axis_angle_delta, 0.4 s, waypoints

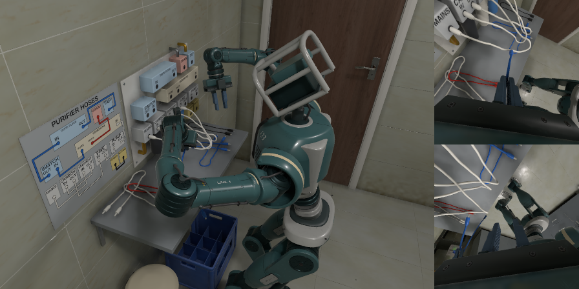R 360 -182 1143, -26 21 -94, -68 -73 3, 28. L 404 78 1090, 15 -59 -80, -97 -24 -1, 5. Base. Camera -62 955 1763, 30 -78 -56, -93 -37 1

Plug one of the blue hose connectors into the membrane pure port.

right position: 2.1 5.7 -4.8; rotation: 0.42 0.28 -0.87 25.5
left position: 1.7 1.3 10.2; rotation: -0.07 0.04 1.00 4.7; gripper: 0.0
base: 0.0 0.0 0.0
